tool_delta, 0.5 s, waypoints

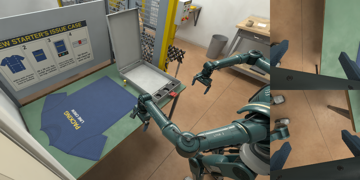R 528 774 813, 0 100 0, -55 0 83, 110. L 42 780 494, -11 99 -7, -54 0 84, 110. Base. Camera 907, 1 70 71, 100 -2 0

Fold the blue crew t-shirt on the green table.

R500501501500500500500 L501500501500500500500 B553557523
